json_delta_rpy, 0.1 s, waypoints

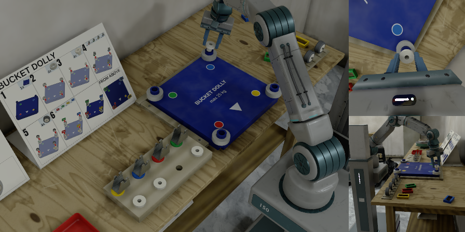R -187 -597 100, 9 -14 -99, 51 -84 17, 37. Base. Camera 955 283 1200, -51 -47 -72, -69 73 1

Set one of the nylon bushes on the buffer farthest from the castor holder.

{"arm": {"position": {"x": 0.5, "y": 0.6, "z": -3.6}, "rotation": {"roll": 0.0, "pitch": 0.0, "yaw": 0.2}, "grip": 0.21}, "base": {"forward": 0.4, "left": 0.0, "turn_left": 0.0}}
